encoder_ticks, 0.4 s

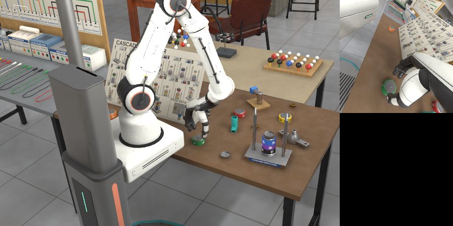R joints 25 21 139 40 53 -167, 366 -10 64, -1 0 -100, 17 99 0, 62, tips 22 25 177, 34 108 178, 9 108 178, -14 57 94, -30 55 84. Torso joints 572. Base. Camera -750 -1041 1083, 58 63 -52, 70 -71 -7
2338,2289,3633,2499,2656,149,62,22,25,177,34,108,178,9,108,178,-14,57,94,-30,55,84,572,0,0,2048

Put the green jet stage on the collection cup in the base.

2331,2307,3622,2496,2648,164,62,22,25,177,34,108,178,9,108,178,-14,57,93,-30,55,84,572,0,0,2048
